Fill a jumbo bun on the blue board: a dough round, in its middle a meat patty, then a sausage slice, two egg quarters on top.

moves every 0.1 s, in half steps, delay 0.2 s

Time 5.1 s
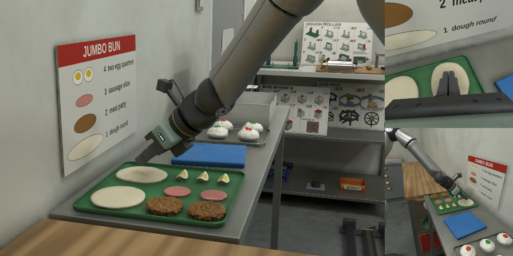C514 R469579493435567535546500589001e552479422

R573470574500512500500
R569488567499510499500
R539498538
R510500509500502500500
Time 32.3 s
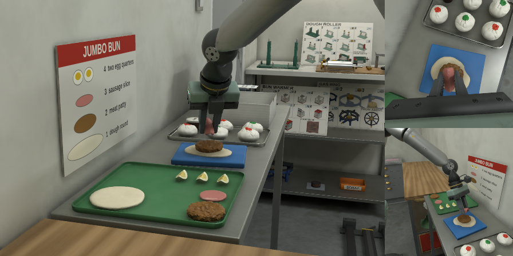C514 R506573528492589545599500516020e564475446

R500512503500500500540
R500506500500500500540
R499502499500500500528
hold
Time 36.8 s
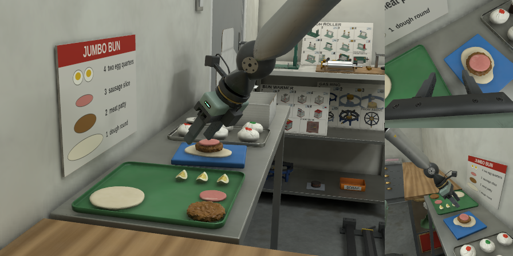C514 R499572507453580538567504574056e583467445

R485514454507464507500e523508540
R486516455506464505500e512510532
R485516457505466507500e506510529
R491514468503474505500e503508524
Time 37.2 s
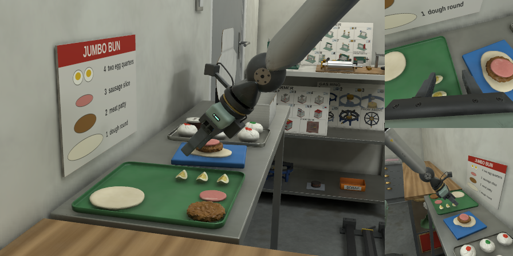C514 R495575496438574526540502592056e590468453

R493508481502484504500
hold
R500502497500498500500
hold
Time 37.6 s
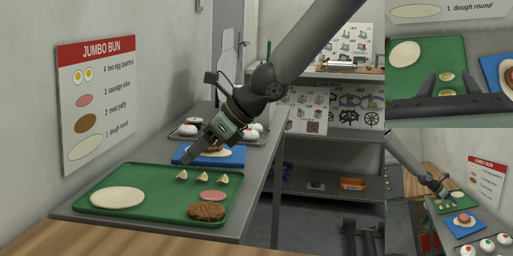C514 R493578489431571515521500598056e591469458

hold
R492512500500502500500
R482522500500504500500e455506481
R480526498e449506479
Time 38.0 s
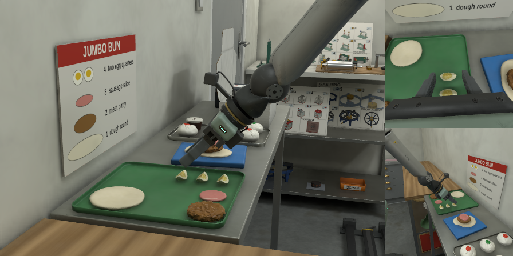C514 R493578488431571514520500598056e591469458

R489524498500502500500
R494524500
R497520500
R500512500e481504488
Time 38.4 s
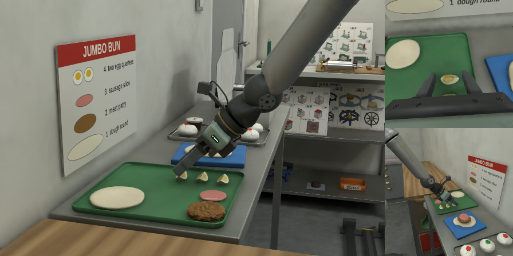C514 R490583488431571515522500597056e581471455

R500508500500500500479
R499504499
hold
R501502501
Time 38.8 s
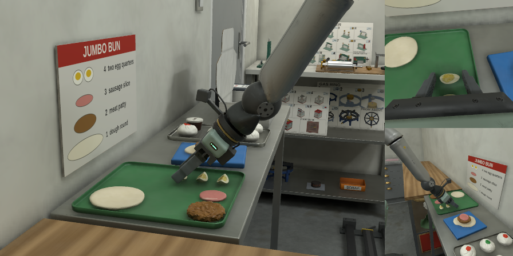C514 R489586488431571515522500597055e577472454

hold
hold
hold
hold
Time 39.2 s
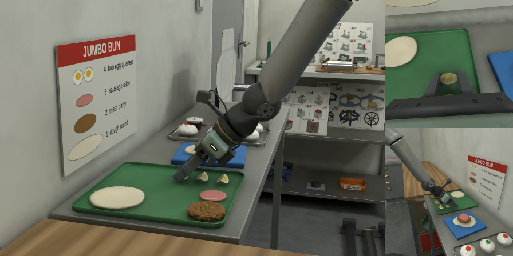C514 R489587488431571516523500597035e577472454

hold
R500486500500502500500
R501470501500506500500
R505452510501510501500
R513440522501516501500
R525438544500522500500
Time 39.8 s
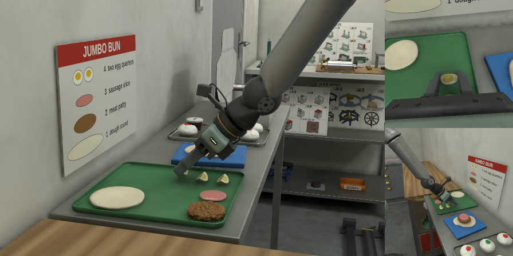C514 R489584488432571517525500597035e579471452

R536448565500524500500
R541464580501526501500
R544478583501526501500
R543488581500524500500
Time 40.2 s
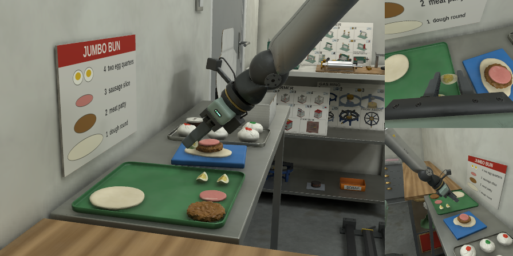C514 R496570500435570529541500591035e588467448

R542496576500522500500
R530500554501516501500
R516502530501510501500
R508500515
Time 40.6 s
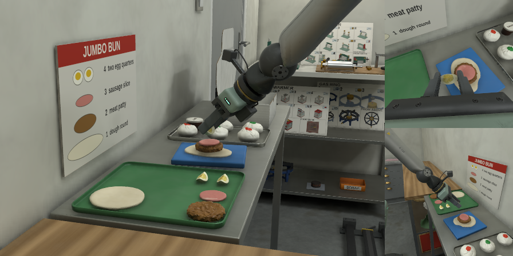C514 R505568517441570540556500583035e591466449

hold
hold
hold
R494502519
R489506539
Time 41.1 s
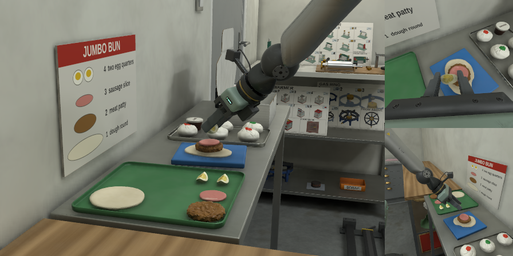C514 R506568519442569542559500581035e590467449

R487516547
R487522542
R490528529
R495528514
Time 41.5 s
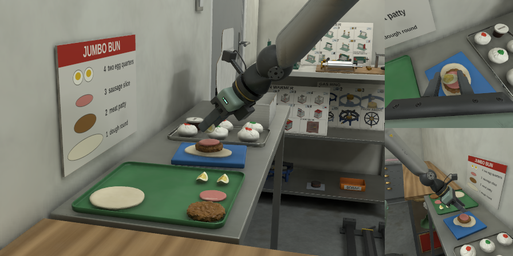C514 R504570526442570542559500581035e589469456

R497520506
R500512503500500500526
hold
hold
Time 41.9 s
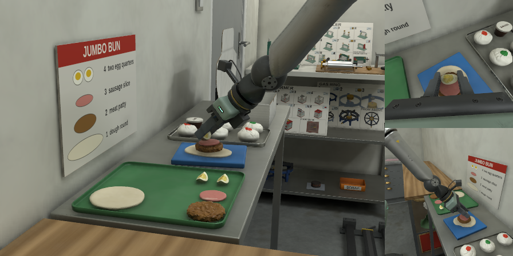C514 R503576530442570542559500581035e584472460

hold
R500500500
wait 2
R500482497500498500500
R500464492500494500500
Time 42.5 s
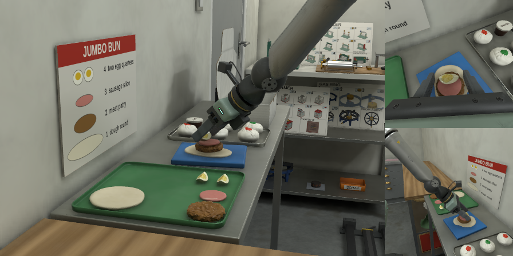C514 R503576530442570542559500581061e583472460

R501460469499488499500
R500470443499482499497
R501488421499478499500
R499510400500474497500
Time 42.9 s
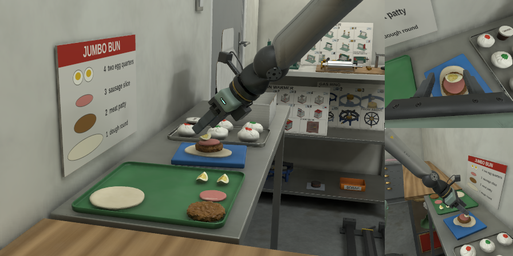C514 R503570526440570538554500584061e593471462

R499524394500472497497
R498530391497472497496e499490477
R502534402497474497500e496494486
R501532412499476499500
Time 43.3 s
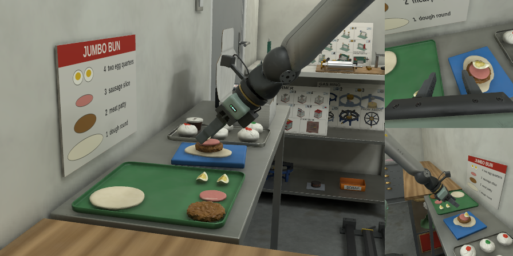C514 R503571504435571526536499593054e599468457

R499524435499482499500
R499516462499488499500
R499508483
R500504494
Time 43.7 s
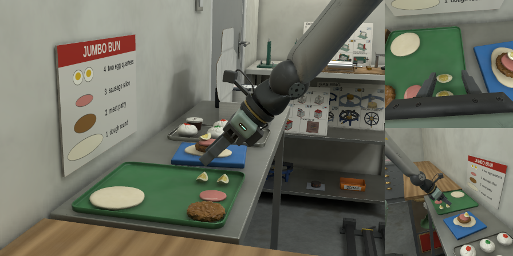C514 R503577488433572516522500597054e597467454

hold
hold
R491512498500504500500
R484522497500508500500
R484526497500506500500
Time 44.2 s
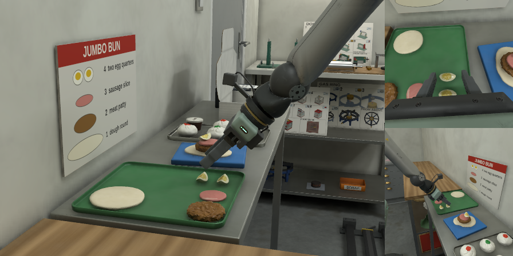C514 R503578486433573514520500598054e597467454

R492526500500506500500e460506491
R494524500e466506491
R496518499e476506494
R501512501e483504498
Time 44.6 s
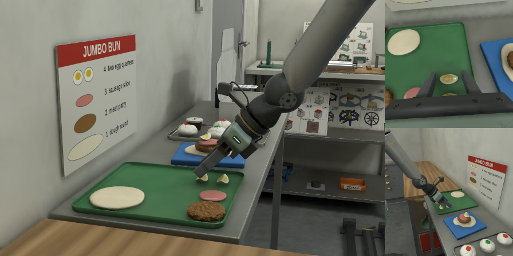C514 R500583486433573517525500597054e588468452

R500508500500500500481e489502498
R500506500e491502498
Re493500496
hold
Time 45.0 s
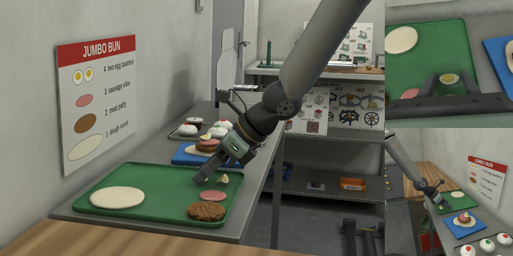C514 R500586486433573517525500597040e584469451

hold
hold
R500484500500502500500
R502464504500506500500
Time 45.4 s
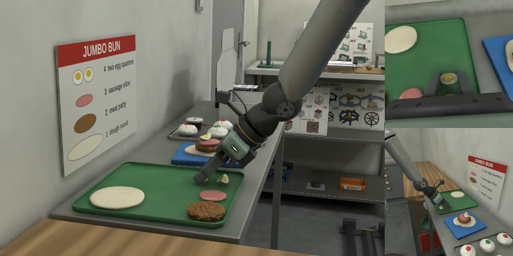C514 R500587486434573517525500597035e583469451

R508442518501514501500
R515428537501522501500
R525434562501526501500
R534452587501530501500
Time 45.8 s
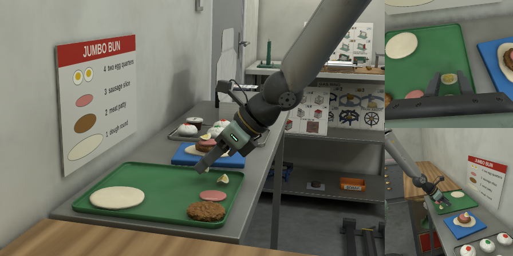C514 R501580487434572521530500595035e588466446

R538474599500530503500
R538486593500526503500
R529496569500520500500
R518500543500512500500
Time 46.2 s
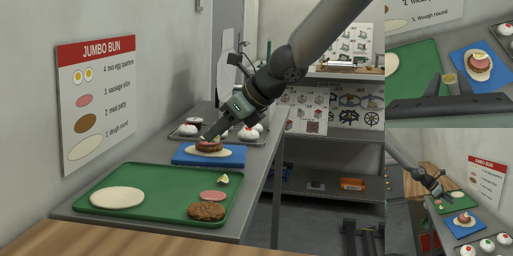C514 R507569505439571535550500587035e595464444

R508502521501506501500
hold
hold
hold
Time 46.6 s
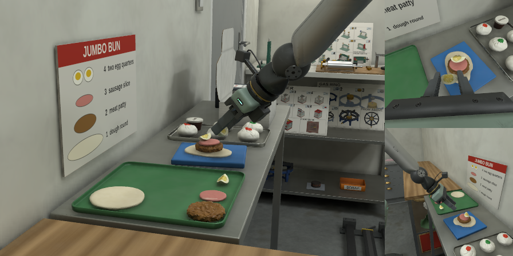C514 R512569515443571541559500581035e594465447

R493500520
R485502540
R483514549
R484522542
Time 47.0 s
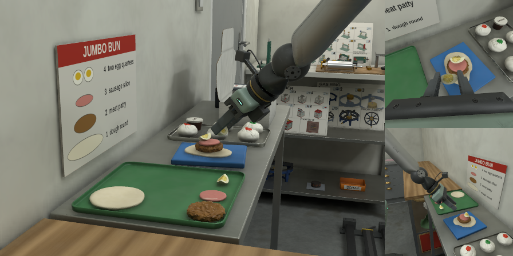C514 R511568517443570542559500581035e593465448

R487528529
R492528517
R496522507
R500514503500500500526
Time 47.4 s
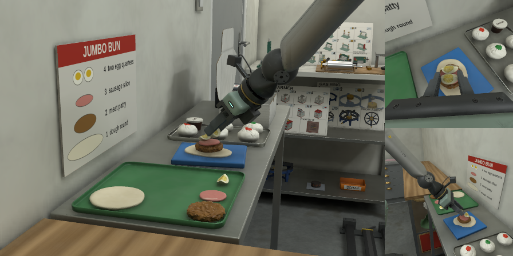C514 R508573526443571541559500581035e589469456

hold
hold
hold
hold
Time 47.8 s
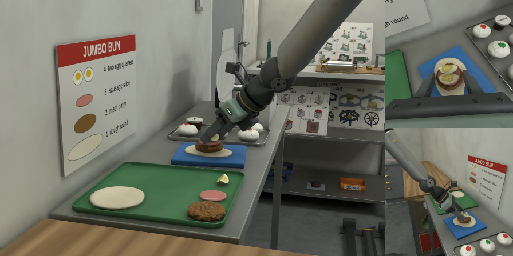C514 R507576527443571541559500581061e586470457

hold
R503482497500500500511
R507466495500500500534
R515460489
R519464485499500499500
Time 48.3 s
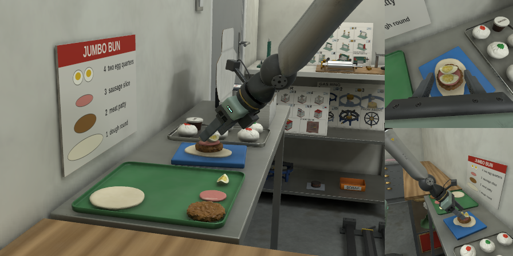C514 R508574526443571541559500581081e587470457

R523464483
R526462486500500500515
R527462479e565492488
R533462473e563492478
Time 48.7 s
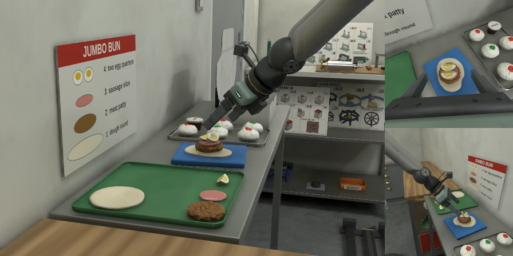C514 R513565524443571541559500581108e601467457

R531466474e557494481
R525476482499500499500e545498486
R514486488e528500493
Re513500498
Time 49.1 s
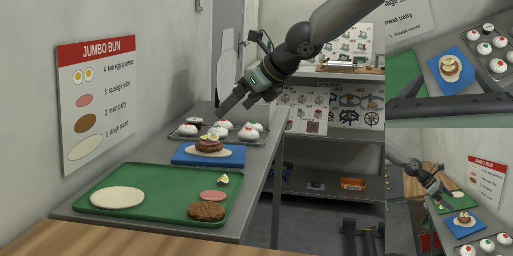C514 R519557518443571542559500581110e614465453

hold
hold
hold
hold
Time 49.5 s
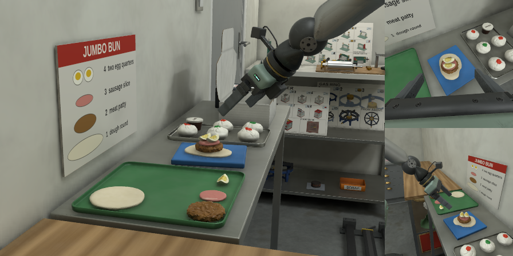C514 R520556517444572541559500581110e618465452

hold
hold
hold
hold
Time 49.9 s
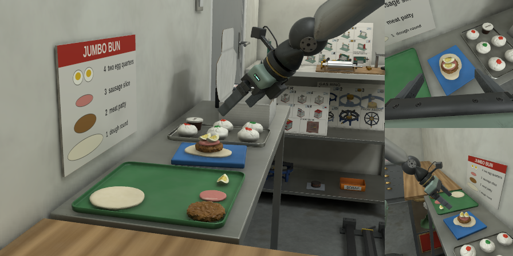C514 R520556517444572541559500581110e618465452

hold
hold
hold
hold
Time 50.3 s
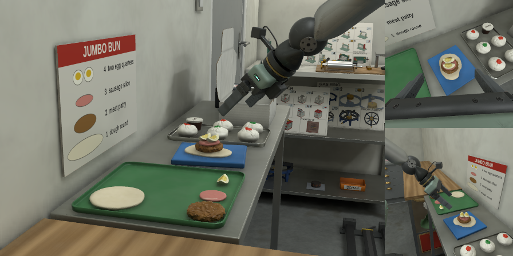C514 R520556517444572541559500581110e618465452

done
